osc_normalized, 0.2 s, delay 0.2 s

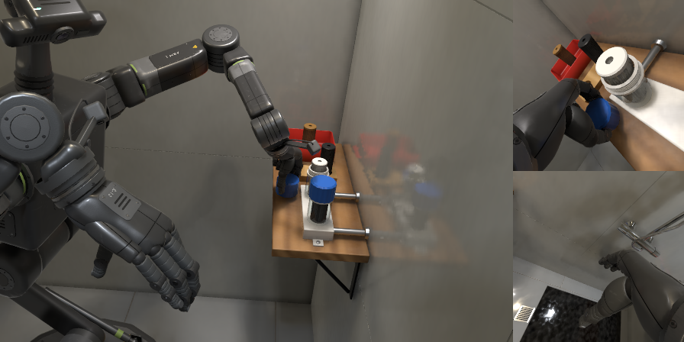R 401 -340 275, 0 0 -100, 100 0 0, 96, tips 15 -12 123, 21 106 124, 4 106 125, -13 107 122, -28 104 102. L 511 295 40, 0 0 -100, -28 -96 0, 51, tips 15 -14 124, 24 -80 125, 6 -80 125, -10 -40 62, -21 -39 56. Base. Camera 592 -729 688, -14 85 -52, 98 19 6

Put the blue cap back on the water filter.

[-0.002, 0.000, 0.001, 0.000, 0.000, 0.000, -1.00, 0.000, 0.000, 0.000, 0.000, 0.000, 0.000, 0.000, 0.000, 0.000, 0.000, 0.000, 0.000, 0.000, 0.000, 0.000, 0.008, -0.001, 0.262, 0.000, -0.002, 0.007, 0.24, -0.005, 0.041, 0.010, 0.004, -0.024, 0.003, 0.001, -0.020, 0.004, 0.000, -0.003, -0.008, -0.004, -0.001, -0.010, 0.000, 0.000, 0.000]
